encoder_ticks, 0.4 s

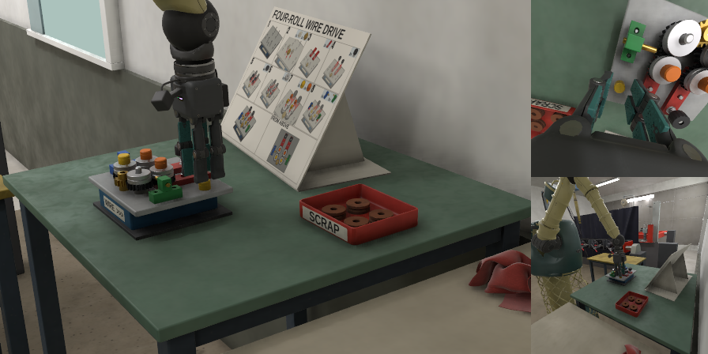R joints 145 -3 2 118 3 -27 21, 652 -194 952, 0 0 -100, 35 94 0, 33. Torso joints 638. Base. Camera -262 -1078 1379, 73 60 -34, 62 -78 -5
3701,2018,2065,3386,2077,1736,2288,33,638,0,0,2048

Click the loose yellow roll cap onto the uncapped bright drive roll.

3693,2017,2066,3385,2077,1744,2288,33,638,0,0,2048
